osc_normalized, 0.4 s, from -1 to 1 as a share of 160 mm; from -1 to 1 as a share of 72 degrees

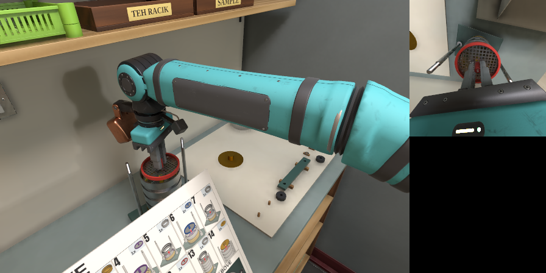R 716 271 1018, 0 -1 -100, -59 81 0, 13. Base. Camera 252 413 1407, 71 -43 -56, -54 -84 -3

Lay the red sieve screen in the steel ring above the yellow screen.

[0.023, 0.009, 0.004, 0.000, 0.000, 0.000, 1.00, 0.000, 0.000, 0.000]
